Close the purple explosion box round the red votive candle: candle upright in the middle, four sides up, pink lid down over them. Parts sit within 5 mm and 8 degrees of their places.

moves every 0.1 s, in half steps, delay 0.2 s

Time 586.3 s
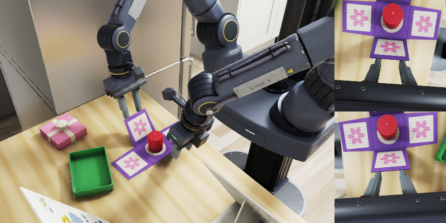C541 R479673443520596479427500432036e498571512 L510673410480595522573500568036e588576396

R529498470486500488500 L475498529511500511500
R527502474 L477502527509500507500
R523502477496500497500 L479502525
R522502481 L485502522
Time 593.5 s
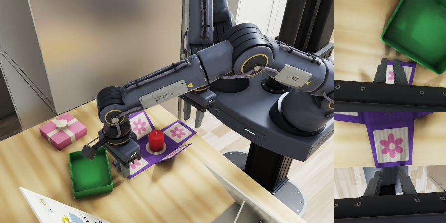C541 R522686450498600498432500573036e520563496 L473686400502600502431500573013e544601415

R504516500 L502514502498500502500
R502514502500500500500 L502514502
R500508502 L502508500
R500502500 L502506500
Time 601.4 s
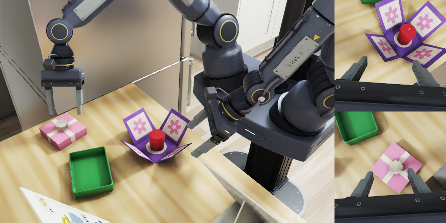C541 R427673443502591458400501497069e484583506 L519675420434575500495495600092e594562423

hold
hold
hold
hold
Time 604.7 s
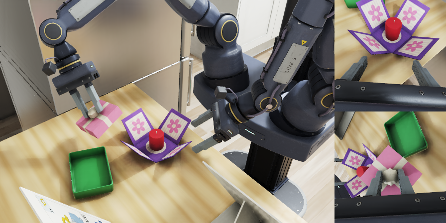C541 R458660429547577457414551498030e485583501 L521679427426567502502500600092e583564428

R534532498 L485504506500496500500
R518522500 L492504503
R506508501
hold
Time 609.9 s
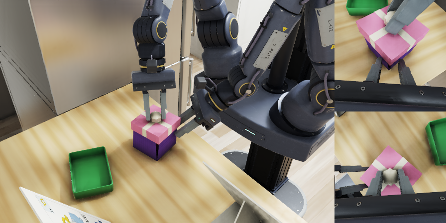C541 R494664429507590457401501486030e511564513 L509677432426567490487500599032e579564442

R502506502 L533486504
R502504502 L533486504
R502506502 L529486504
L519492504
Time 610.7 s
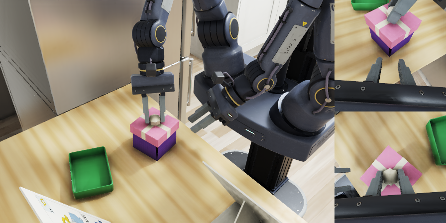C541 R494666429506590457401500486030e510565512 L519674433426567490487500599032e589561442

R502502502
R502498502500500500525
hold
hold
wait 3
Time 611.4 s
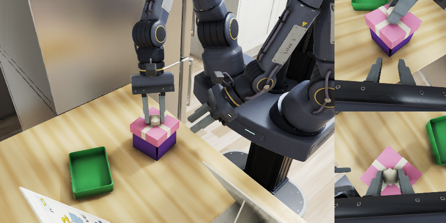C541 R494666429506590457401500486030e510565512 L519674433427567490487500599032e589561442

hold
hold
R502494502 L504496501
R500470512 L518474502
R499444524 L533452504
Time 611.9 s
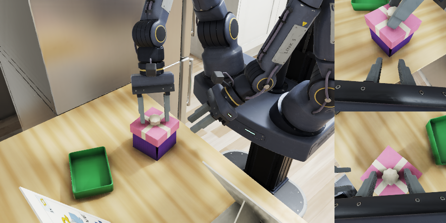C541 R494666429507590457401500486055e510565512 L519674433427567490487500599032e589561442

R500426534 L539444505
R499420536 L533454506
R496428531 L519474504
R495444525 L506490501
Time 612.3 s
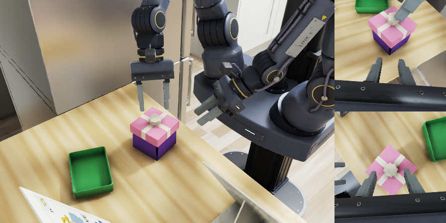C541 R493656433506590456401500486055e515563521 L524666434426567490487500599032e605558441

R498468514
hold
hold
hold
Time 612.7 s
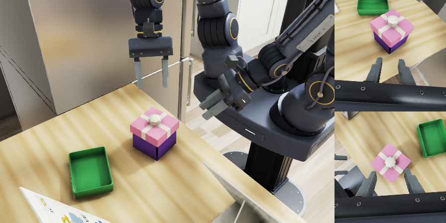C541 R492644439506590456401500486055e519562530 L526662434427567490487500599032e612557441

L502500502
hold
hold
hold
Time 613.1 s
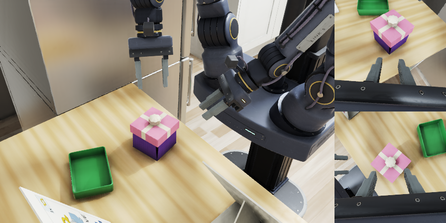C541 R492644438506590457401500486055e519562530 L526662434427567490487500599032e612557441

hold
hold
hold
hold
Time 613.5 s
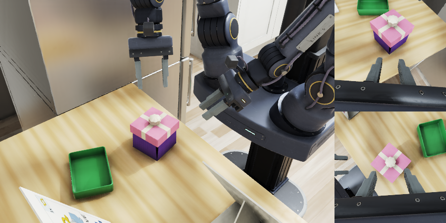C541 R492644438506590457401500486055e519562530 L526663434427567490487500599032e612557441

hold
hold
hold
hold
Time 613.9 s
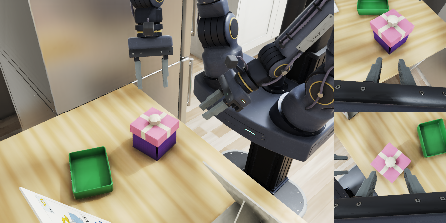C541 R492644438506590457401500486055e519562530 L526663434427567490487500599032e612557441

done
